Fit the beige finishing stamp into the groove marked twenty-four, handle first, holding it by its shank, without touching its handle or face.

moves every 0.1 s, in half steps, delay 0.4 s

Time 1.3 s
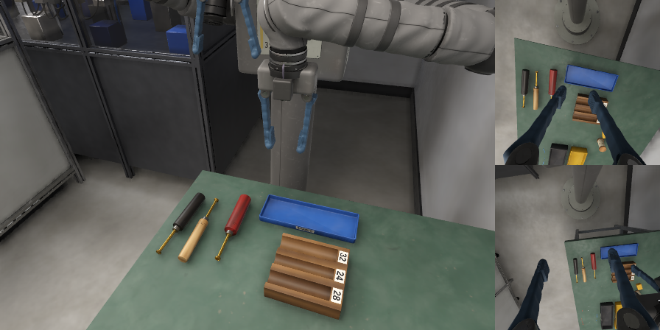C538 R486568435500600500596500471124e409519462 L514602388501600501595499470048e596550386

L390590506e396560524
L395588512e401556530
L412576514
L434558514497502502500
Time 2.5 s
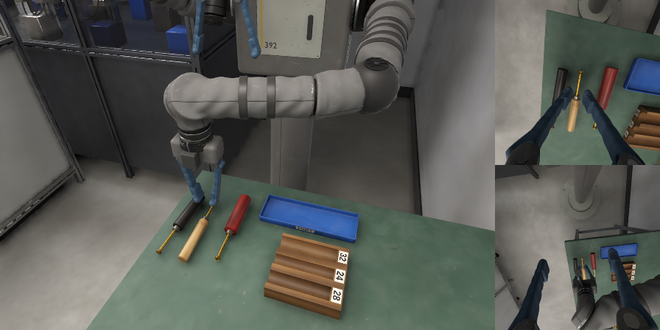C538 R486568435500600500596500471124e409519462 L472636388500600500595500468022e555570392

L502524499
L502542499
L502552499
L502550499
L502542499
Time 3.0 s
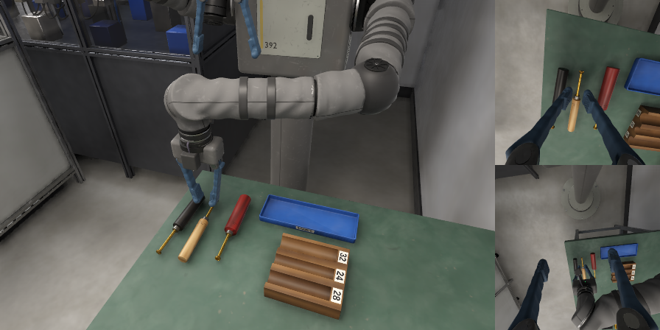C538 R486568435500600500596500471124e409519462 L471638388500600500595500469017e555571392

L502528499
L499518498
L500510500
hold
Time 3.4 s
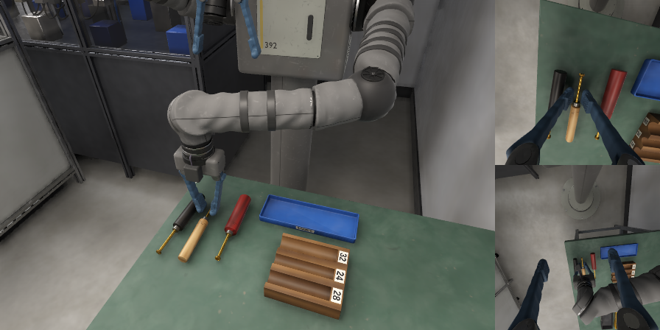C538 R486568435500600500596500471124e409519462 L472645388500600500595500469016e555575393

hold
L500500500500500500484
hold
hold
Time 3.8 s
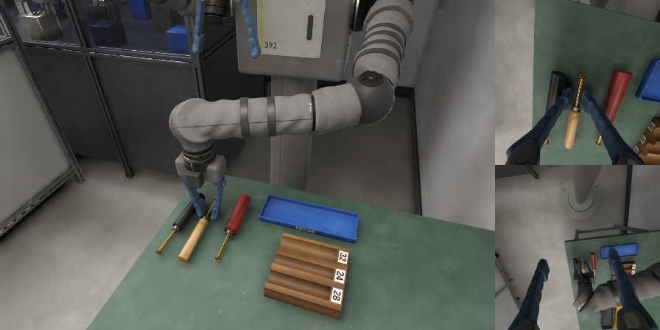C538 R486568435500600500596500471124e409519462 L472648388500600500595500469016e555577394

hold
hold
hold
hold
hold
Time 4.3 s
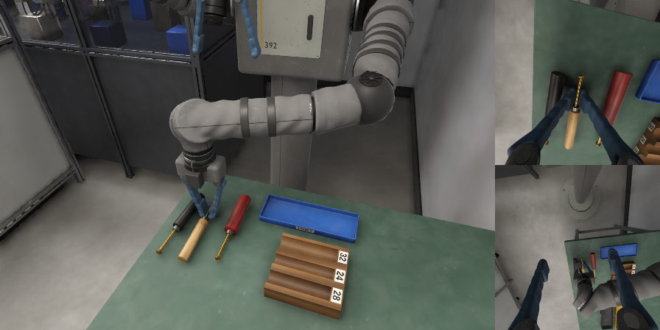C538 R486568435500600500596500471124e409519462 L472648388500600500595500469004e555577394

L500494500
L500486497e502500499
L502468496
L505450493500496500500
L507436487500476500500
L511432478500452500500
L517440466500432500500
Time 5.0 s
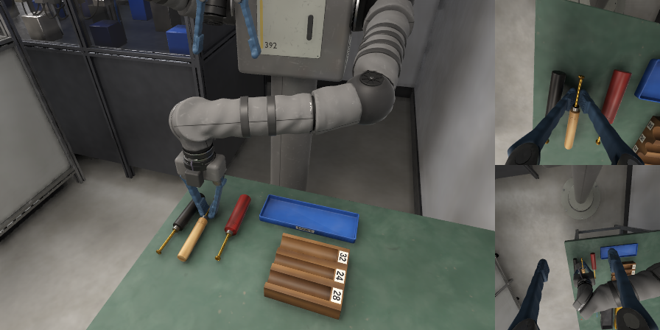C538 R486568435500600500596500471124e409519462 L472646388500600500595500469004e555577393

L522454457500420500500e518490491
L527470448500416500500e522502493
L531484442500414500500
L534494440500414500500
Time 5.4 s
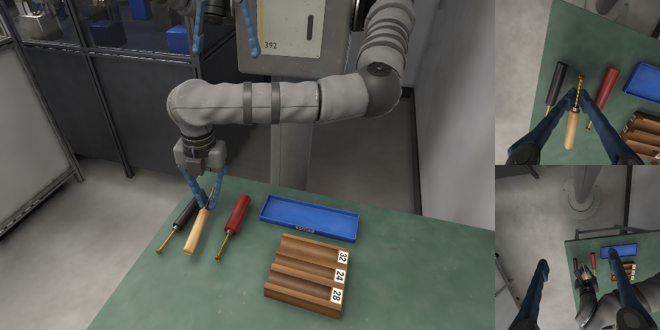C538 R486568435500600500596500471124e409519462 L473637385500600500599500486004e556572392

L534498437500414500500
L534506437500414500500e521502494
L531510439500416500500
L531518442499418498500
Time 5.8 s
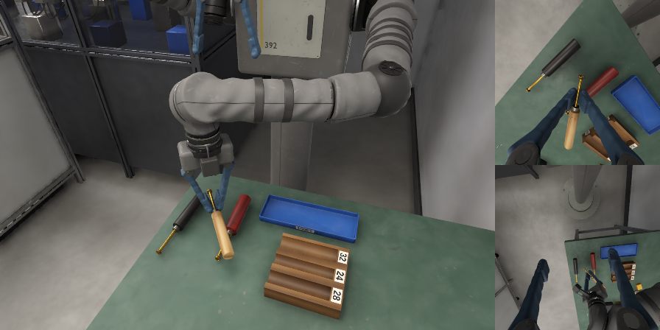C538 R486568435500600500596500471124e409519462 L479631375500600500591500541004e561571390

L529522446499422498500e515506496
L522524457497440500500e512506498
L516520469498460501500
L509514483
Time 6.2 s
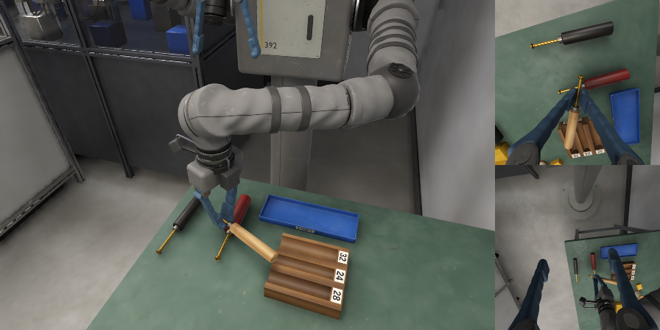C538 R486568435500600500596500471124e409519462 L484633364500600501560500580004e564572390

L505506491500492500500
hold
hold
L500500500
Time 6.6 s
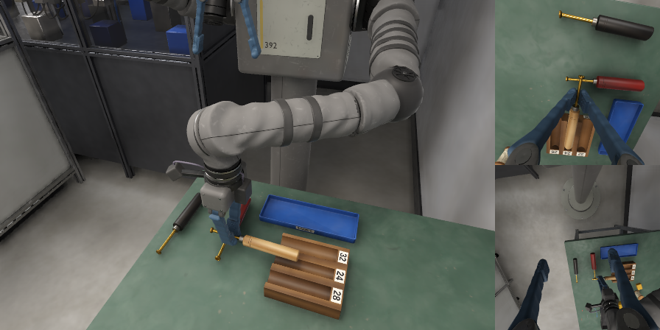C538 R486568435500600500596500471124e409519462 L488636358500600500534500594004e565574389

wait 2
L506506498
L513512494
L525518490499500498500
L536524487
L540524486
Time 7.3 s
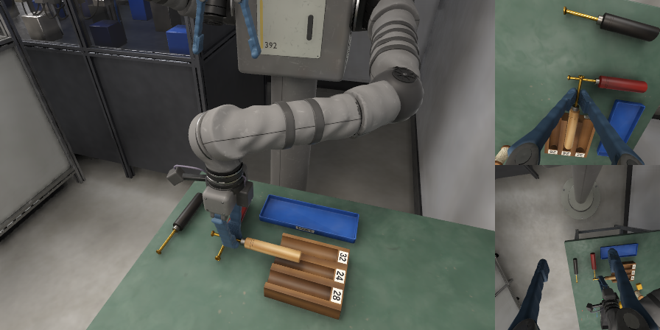C538 R486568435500600500596500471124e409519462 L488637358500600500533500594004e565574389

L544524485
L542516485
L540510486
L534504488
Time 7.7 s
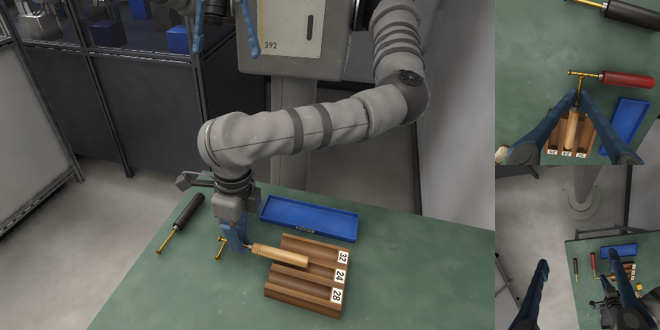C538 R486568435500600500596500471124e409519462 L493641356501600500533500594004e570576389

L527504492
L518502493
L513502494
hold
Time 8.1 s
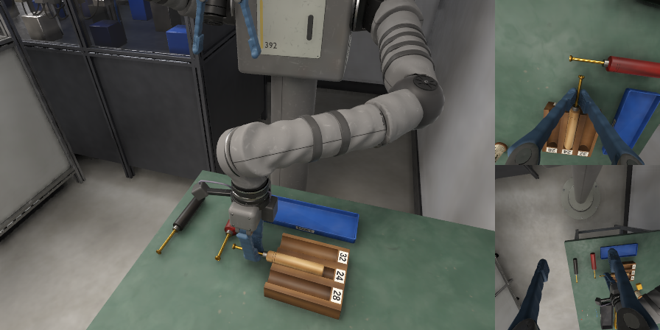C538 R486568435500600500596500471124e409519462 L500643354500600500533500594004e576577388

hold
hold
L502502499
L503504500
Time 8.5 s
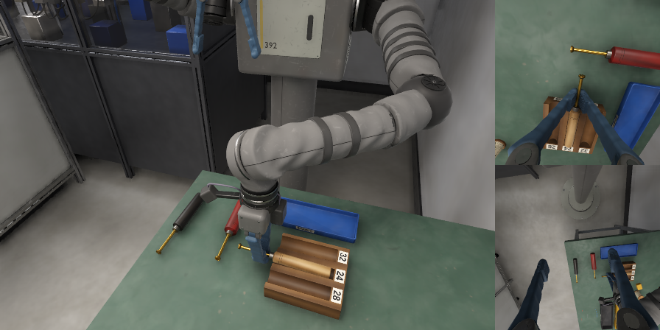C538 R486568435500600500596500471124e409519462 L503643353500600500533500594000e578577388

L503506500
L503508500
L502506499
hold
hold
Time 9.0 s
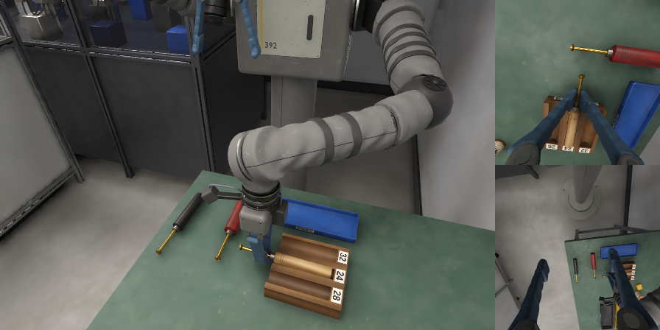C538 R486568435500600500596500471124e409519462 L503644353501600500533500594000e579577388

hold
hold
L500500500500500500520
hold
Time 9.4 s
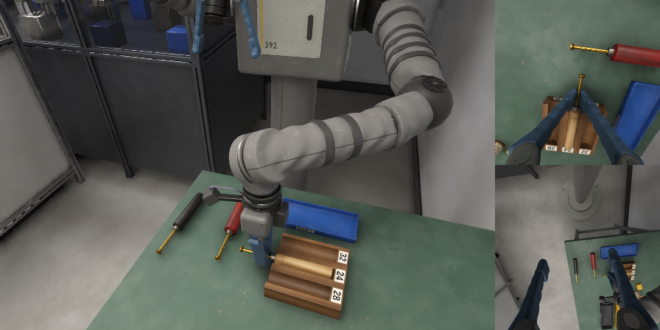C538 R486568435500600500596500471124e409519462 L503645352501600500533500594000e579578388

hold
hold
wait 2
L500496500
L500486500
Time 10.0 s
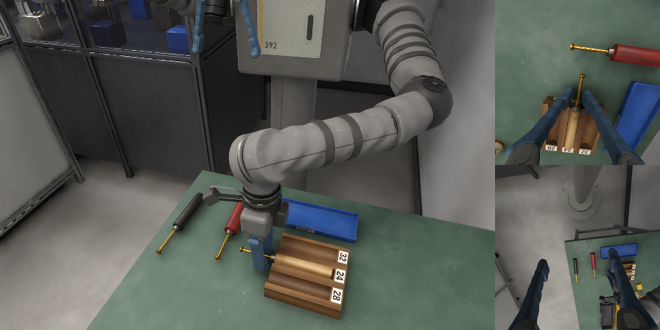C538 R486568435500600500596500471124e409519462 L503645352501600500533500594026e579578388

L498464501
L497438502
L490412503e494452492
L478392507e481440492
L472390510e472436497
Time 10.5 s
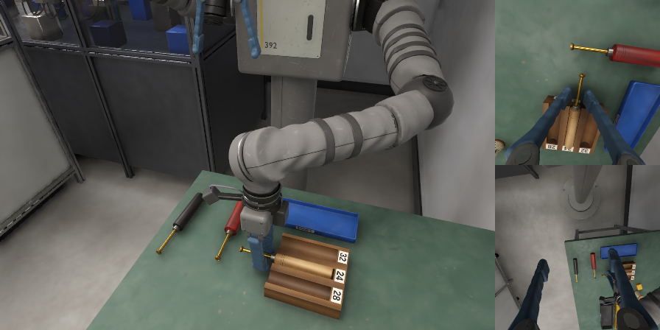C538 R486568435500600500596500471124e409519462 L503642352501600500533500594026e579576387

L470404511e470440498
L479434509e477458500
L488464504
L494486502
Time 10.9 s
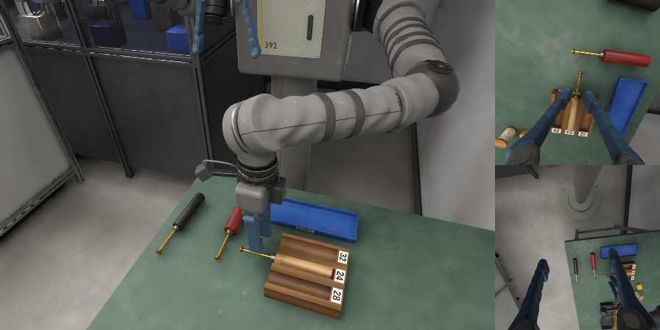C538 R486568435500600500596500471124e409519462 L501628353500600499533500594026e578570386

hold
hold
hold
hold
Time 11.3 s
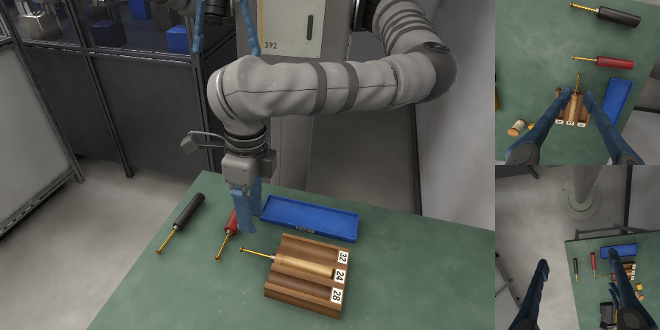C538 R486568435500600500596500471124e409519462 L498617354501600499534500594026e574562386

hold
hold
hold
hold
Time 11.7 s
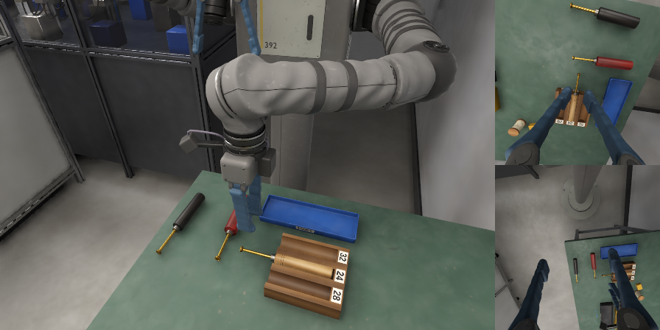C538 R486568435500600500596500471124e409519462 L498617354501600500534500594026e574562386

hold
hold
hold
hold
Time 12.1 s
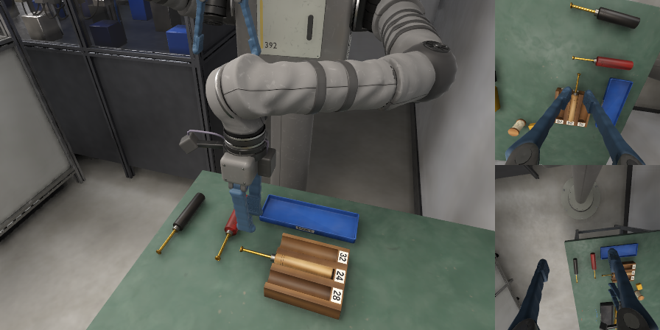C538 R486568435500600500596500471124e409519462 L498617354501600500533500594026e574562386

done
